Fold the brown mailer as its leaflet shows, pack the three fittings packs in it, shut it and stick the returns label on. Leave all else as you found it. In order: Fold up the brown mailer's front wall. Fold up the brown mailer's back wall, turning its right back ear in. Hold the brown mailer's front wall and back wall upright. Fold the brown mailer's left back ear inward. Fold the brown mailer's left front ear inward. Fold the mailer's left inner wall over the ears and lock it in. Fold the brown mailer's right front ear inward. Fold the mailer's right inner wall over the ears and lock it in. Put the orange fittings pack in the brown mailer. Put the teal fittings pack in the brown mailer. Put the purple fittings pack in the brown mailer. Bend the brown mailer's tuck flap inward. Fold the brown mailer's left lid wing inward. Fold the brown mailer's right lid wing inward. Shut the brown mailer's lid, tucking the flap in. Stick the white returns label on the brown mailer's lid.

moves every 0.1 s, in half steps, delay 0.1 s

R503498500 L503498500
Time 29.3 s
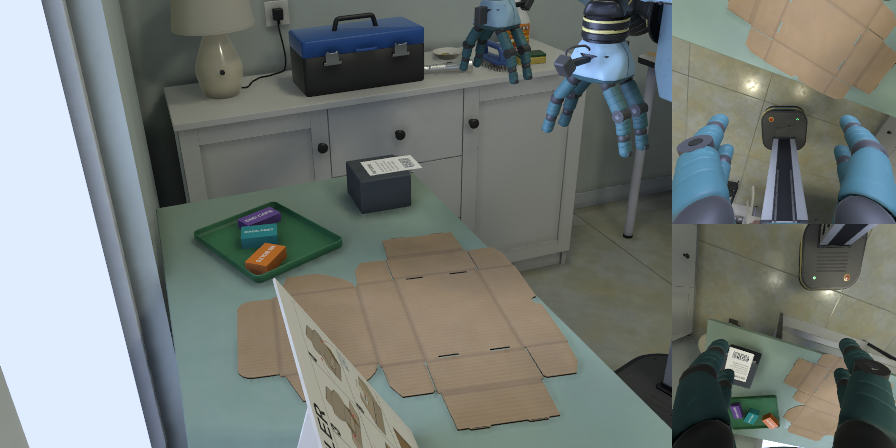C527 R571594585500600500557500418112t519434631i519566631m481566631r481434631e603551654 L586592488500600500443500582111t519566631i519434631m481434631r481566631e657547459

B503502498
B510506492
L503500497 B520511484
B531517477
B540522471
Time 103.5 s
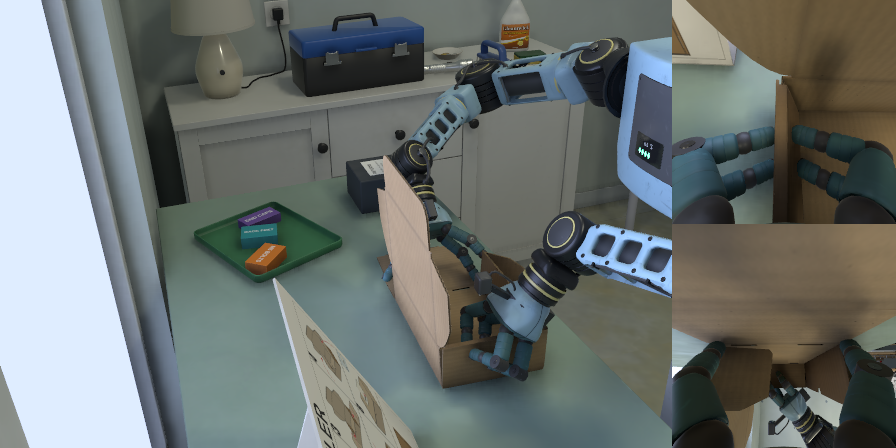C527 R534658500518564425597500523112t518432629i519566631m481584620r481405612e569607602 L537657443439578492480495598009t519512607i519487604m481487606r481518607e606593383

Rm500497502
Ri500501500
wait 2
L502506496t500492494i500506496m500512492r500491494
L502512496t500494496i500504498m500510494r500493497
L502520496499500499500t500495497i500502499m500508495r500495498
L502526496497500497500i500501499m500507496r500496498
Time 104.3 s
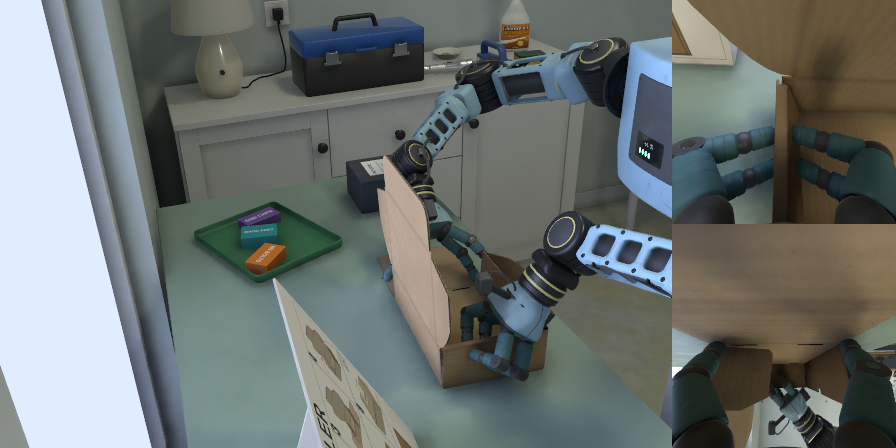C527 R534658500518564425597500523112t518432629i519566631m481584620r481405612e569607602 L537657443438578491479495598009t519513607i519487604m481487606r481519607e606593383

L500532494496500498500t500496498i500501500m500506497r500496499e488506511
L500538494494498497500i500501500r500496498
L500542494494498497500i500501501m500505498r500496499
Rm500499501 L500546494494498497500
L502540493492498497500t500496499i500501500r500496500
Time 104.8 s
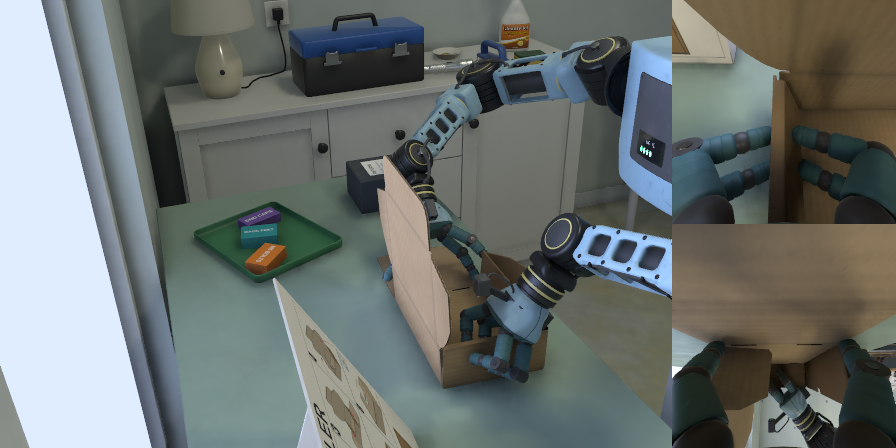C527 R534658500518564425597500523112t518432629i519565631m481584620r481405612e568607601 L537659443439578488479498598012t519513606i519485605m481485606r481520606e604593385

L500540492490498498500r500497500
Rm500497502
L500538492494498500500
Rm500496503
hold
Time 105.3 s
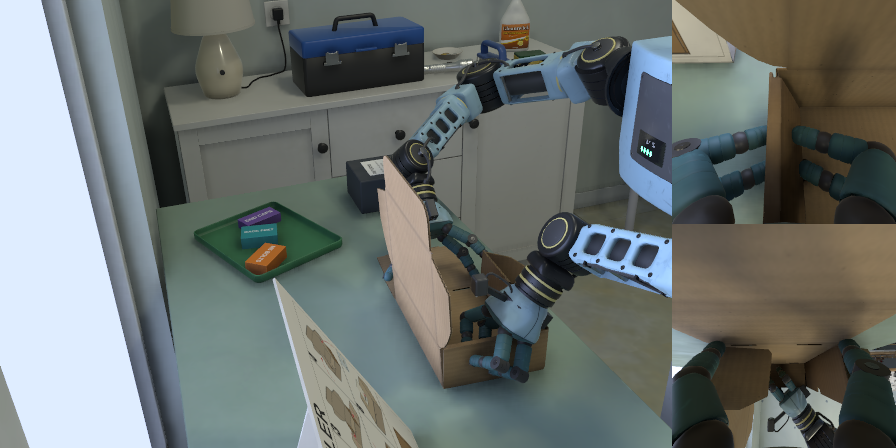C527 R535658500518564425597500523112t518432629i519565631m481584620r481405612e568607601 L537660443441579486480502598013t519513606i519484606m481485606r481521606e603593386

hold
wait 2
L498522491500498503500t500498500i500501500m500503499r500498500
L498508491504498504500t500500499i500501500m500500499r500500499
L498498491t500501500i500499500m500499500r500501500
Rm500500499 L498490491
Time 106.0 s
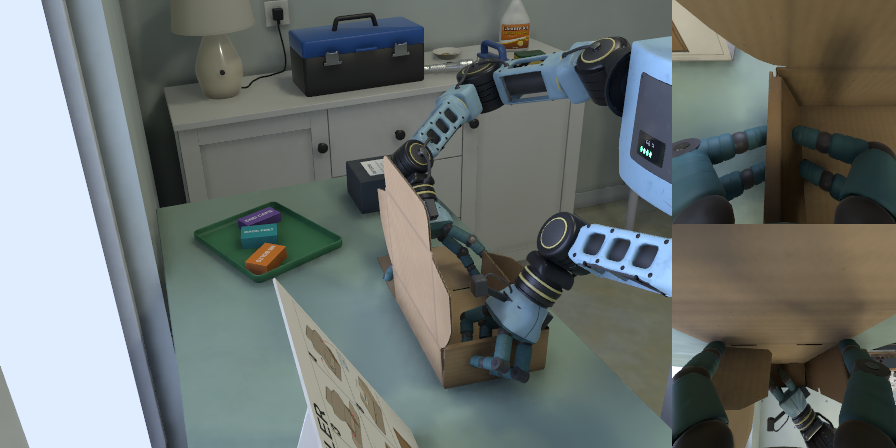C527 R535658500518564425597500523112t518432629i519566631m481584620r481405613e569607602 L538660443442580487479501598014t519514606i519483606m481484606r481522606e603593385

L497488494r500499500
Li500501500
Ri500499500m500498501r500502502
Lt500498499
Li500501500r500498499
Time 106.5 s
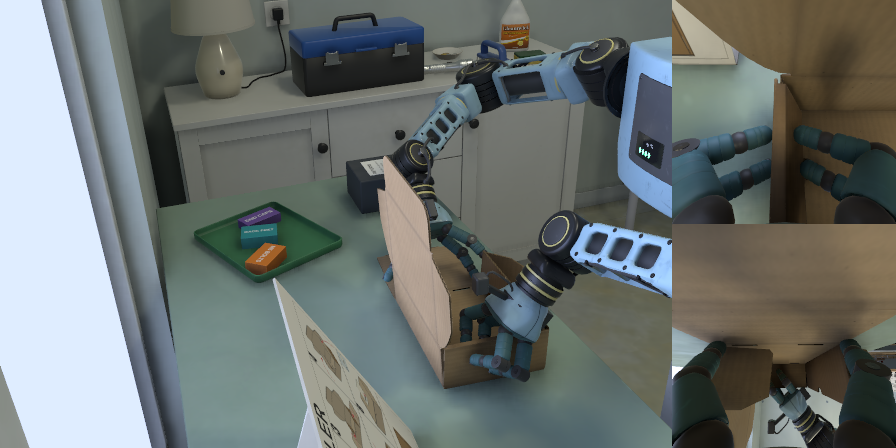C527 R534658500517564425597500523112t518432629i519566631m481584620r481406613e569607602 L537658442440579487479500598015t519515607i519484606m481484606r481523607e604592385

hold
Lr500497499
Lt500498499
Lt500502503i500502504m500502503r500501503
Lt500503503r500502503
Lm500503502
Li500498501m500504501
Li500497500m500505500
Lt500497498i500505497m500503498r500495498
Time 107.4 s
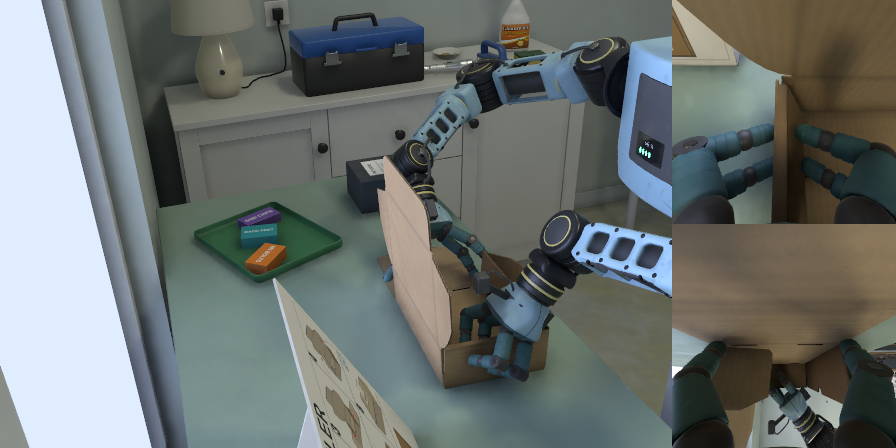C527 R534658500517564425597500523112t518432629i519566631m481584620r481405613e569607602 L537658442440579487479500598015t519517609i519485609m481486609r481524609e604592385

Lt500492495i500513492m500510492r500487493
Lt500488491i500519486m500515486r500481487
Lm500517485r500481486
Lt500490493m500516486r500483488
Lt500492495i500514489m500514488r500487491
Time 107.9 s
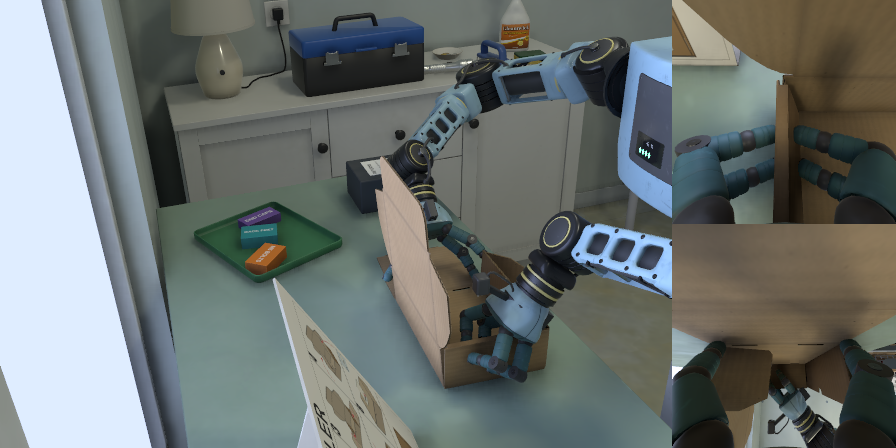C527 R534658500517564425597500523112t518432629i519566631m481584620r481405612e569607602 L537658442440579487478500598007t519513606i519490606m481490607r481518606e604592385

Li500511491m500512490r500494497
Lr500496499
hold
hold
hold
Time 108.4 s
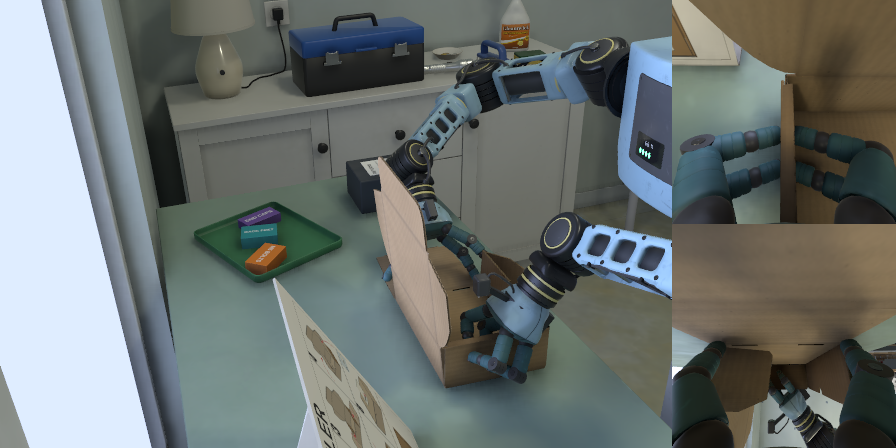C527 R534658500518564425597500523112t518432629i519566630m481584620r481405612e569607602 L537658442440579487479500598003t519512606i519492605m481492606r481512604e604592384

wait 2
L500502506507500502500t500495497i500509493m500509493r500498500
L500506506510500502500t500496498i500507495m500507495r500501502
L500514506t500497499i500506496m500505496r500502503
L501520504503500500500t500498499i500505497m500505496r500503503
L501526504497498500500i500504497m500504497r500503502
L501532504493498498500t500498499i500503498r500499498
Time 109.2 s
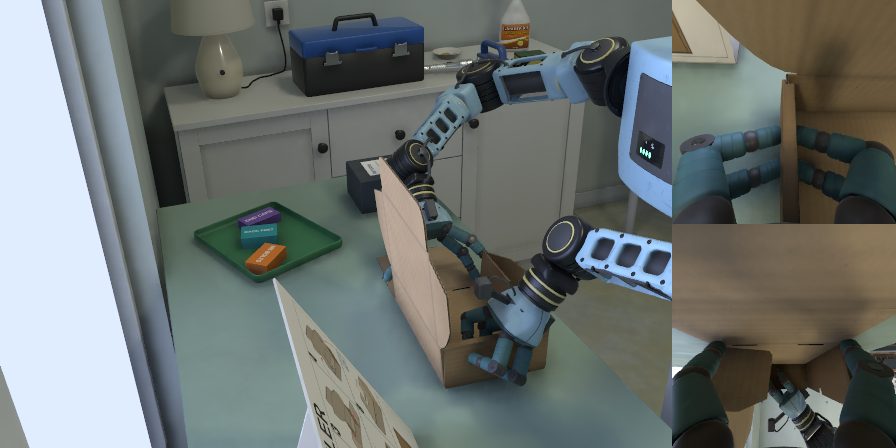C527 R534658500518564425597500523112t518432629i519566630m481584620r481405612e569607602 L537659442439579490480496598004t519513606i519492605m481492605r481515607e606593384

L501534504492498497500i500502499m500503498r500499497
L501536504490498498500m500502499
L498536504490498501500t500498500r500500499
L498534504487498504500
L497534503483498505500r500501500
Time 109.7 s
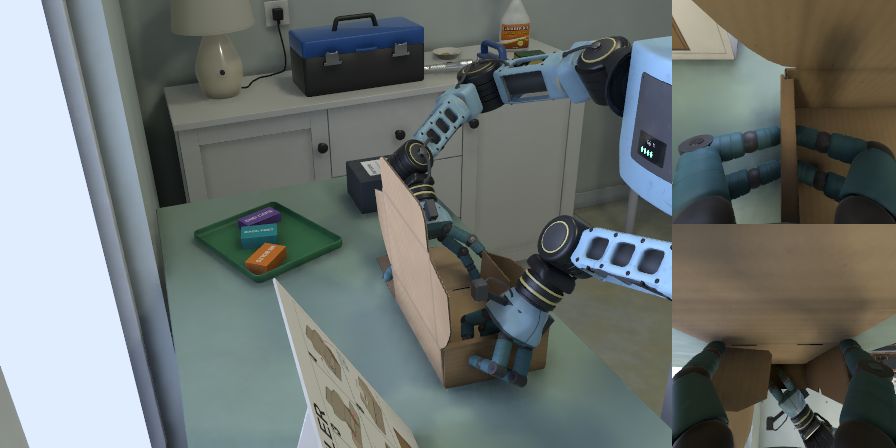C527 R534658500518564425597500523112t518432629i519566631m481584620r481405612e569607602 L537660442442581488480500598005t519513606i519491605m481492605r481514605e604593385

L497534503481496506500
hold
Lt500499499
hold
hold
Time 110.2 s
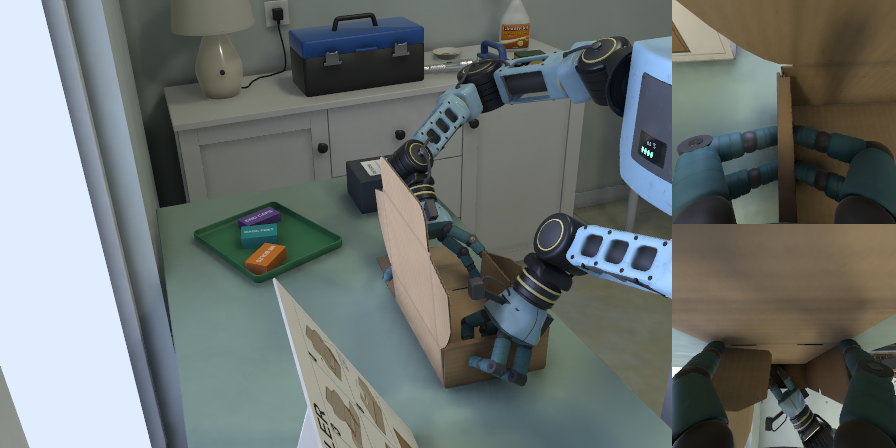C527 R534658500518564425597500523112t518432629i519566631m481584620r481405612e569607602 L538660442445582486482505598005t519512606i519491605m481492605r481516605e603592386

Rm500500501r500502501 L496528504492494512500t500496498i500507497m500505497r500495498
Rt499500500m500501500r500500501 L496524504497494514500t500494495i500510493m500509493r500491494
Rt500498500i500502499m500502499 L496520504499494514500
Rt500495498i500505498m500504497 L496518504501494513500t500494496i500510493r500493495
Rt501484490i500517489m500509493
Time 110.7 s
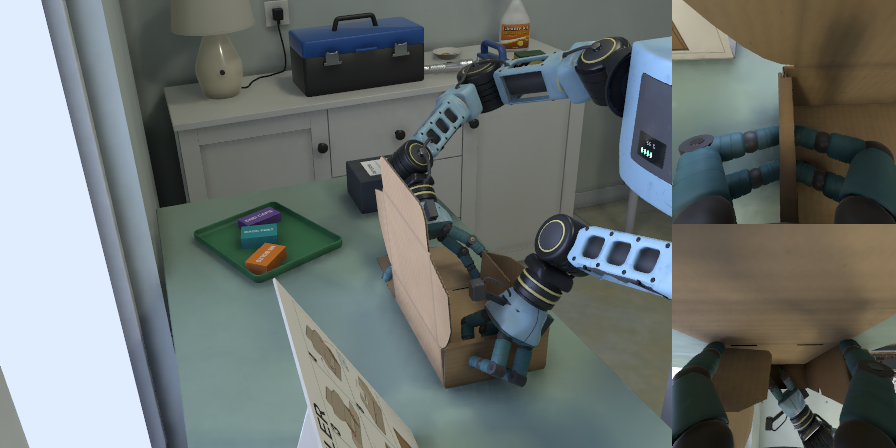C527 R534658500518564426597500523112t517431629i519566630m481586619r481404611e569607602 L538660442444582488481502598004t519512606i519492605m481493605r481513604e603593385

Rt501471478i500533476m500510492 L497518506497496511500
Ri500535473m500509492r500502501
R500500503t500489491i500519484r500503502
R497486514t500501500i500505495 L497518503
R495470530t500503503i500498502
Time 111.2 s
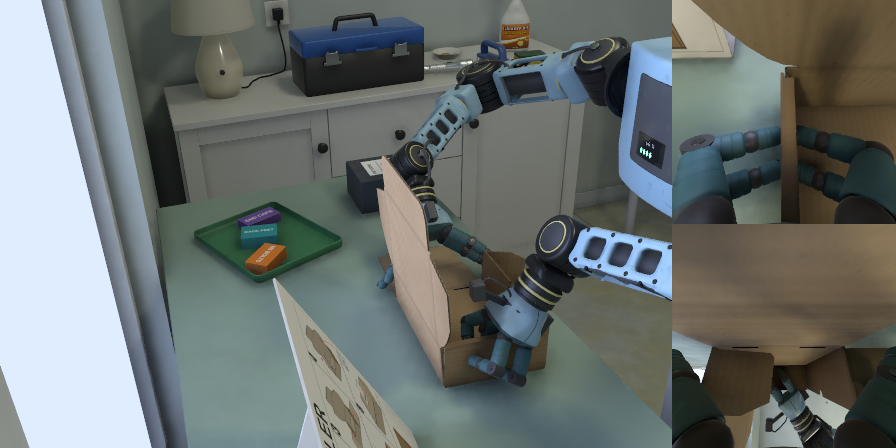C527 R534658501517564425597500523112t518403611i519595612m481595612r481407614e569607602 L538660442444582489481500598003t519512606i519492605m481493605r481513604e604593385

R490452545
R491440555m500501500
R495438554504500499500i500499501m500499500r500496497
R505440547509498498500m500499501
R523448531517496495500
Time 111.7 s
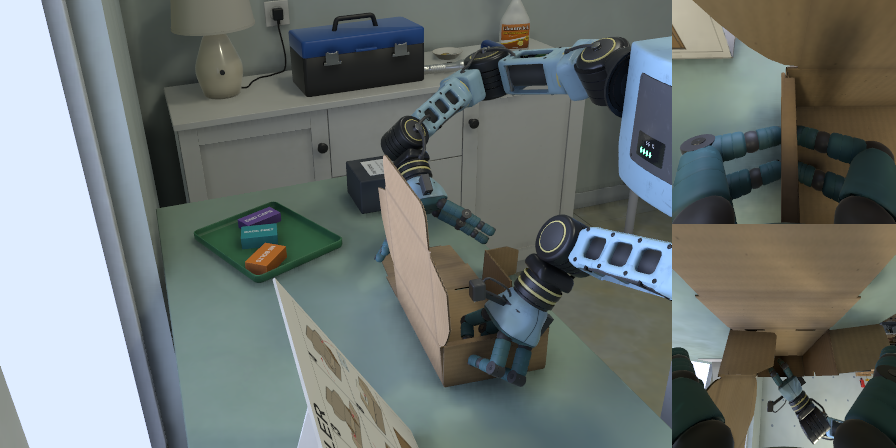C527 R533647510517566427597500523112t518405613i519595612m481594613r481406613e573601607 L538660442444582489481500598003t519512606i519493605m481493605r481513605e604593385

R545456516526494493500
R574462500539492489500
R598464488552492485500
R617464482560490483500
R625464480566490483500
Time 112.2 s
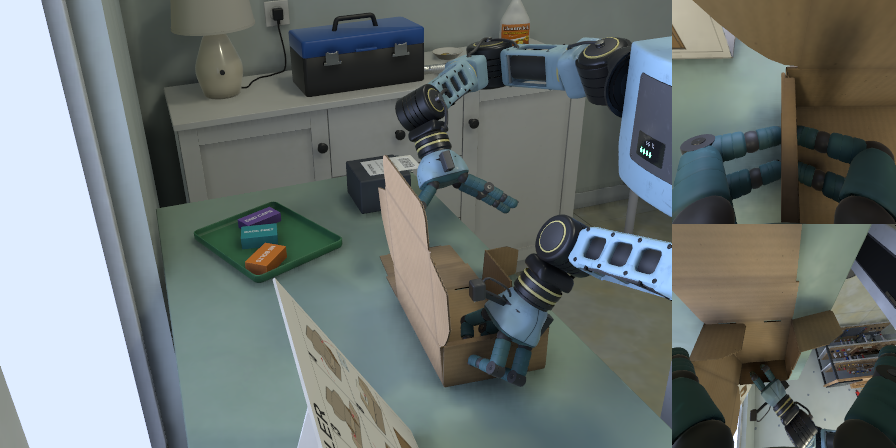C527 R546640512525579444596488525112t518405613i519594613m481595612r481405613e573598608 L538660442444582489481500598003t519512606i519493605m481493605r481513605e604593385

R627466478569488483500
R623468479566488483500e414488413
R608472482557490485500
R590476488549492488500
R558484492533494491500
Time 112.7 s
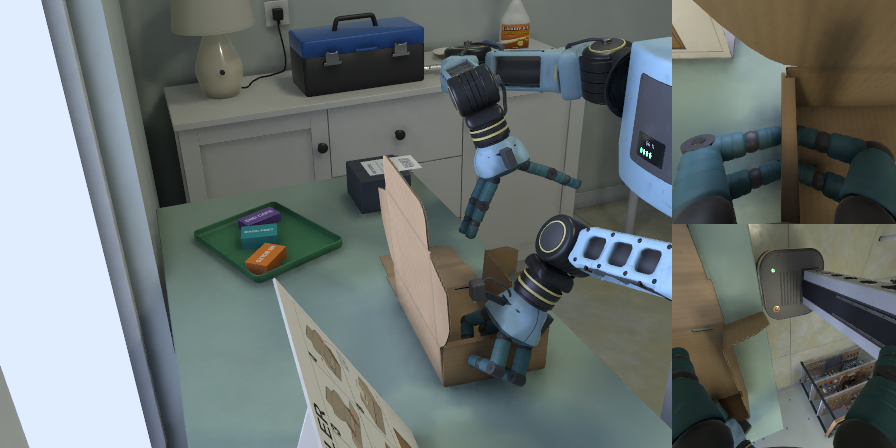C527 R570633508536592483592467521112t518405613i519594613m481595612r481405613e559596594 L538660442444582489481500598003t519512606i519493605m481493605r481513605e604593385

hold
R511498500
hold
hold
hold
hold
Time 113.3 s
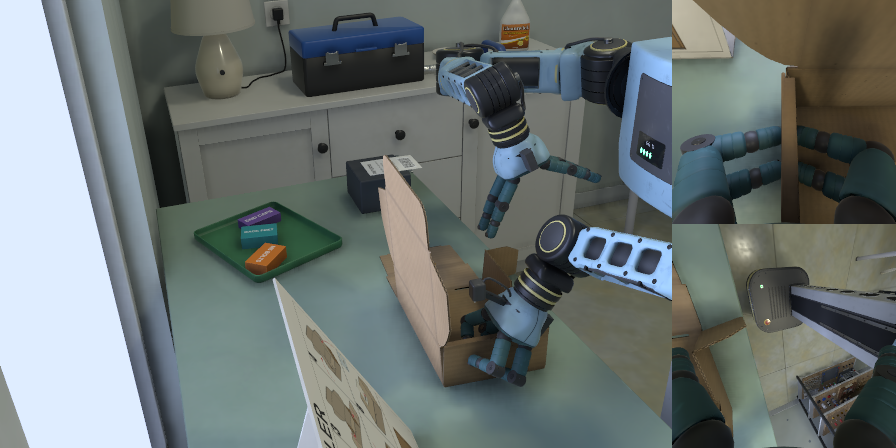C527 R576632508539592494591462520112t518405613i519594613m481595612r481405613e554595586 L538660442444582489481500598003t519512606i519493605m481493605r481513605e604593385

hold
R497502500
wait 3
R513510493503500500500t500507505i500493505m500493505r500507505
R529520484504498502500t500514509i500487509m500486509r500514509
R539528478506498500500i500487508m500487508
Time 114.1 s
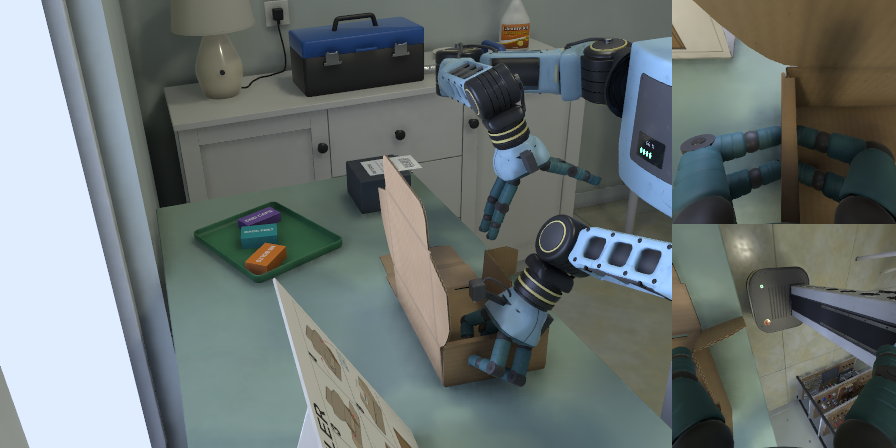C527 R576633508539592495591462519112t518409616i519591616m481591615r481409615e554595586 L538660442444582489481500598003t519512606i519493605m481493605r481513605e604593385

R543532476506498500500t500512508i500488508m500487508r500512507
R536538480504500502500t500512508i500489507m500488508r500511507
R527546486504500502500t500513508i500489507m500488508r500511507
R516556491t500514506i500486507m500488507r500512507
R506560497t500513503i500487505m500488504r500512505
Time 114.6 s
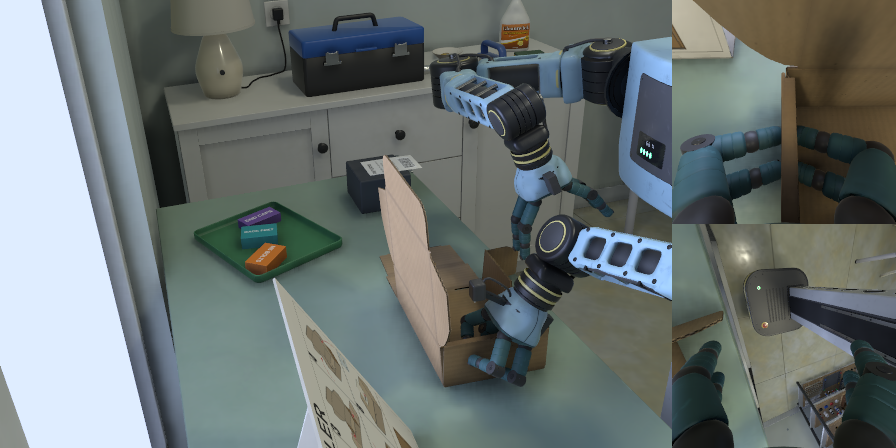C527 R584641503538592499591462518112t518432630i519571628m481571629r481429628e551599579 L538660442444582489481500598003t519512606i519493605m481493605r481513605e604593385

R495552510t500510501i500488503m500488502r500511503
R486538524t500513500i500488501m500489501r500509501
R479522539t500505500i500487501m500487501r500514501
R473510550t500505500i500494500m500494500
R464504555t500503500i500495500m500495500r500505500
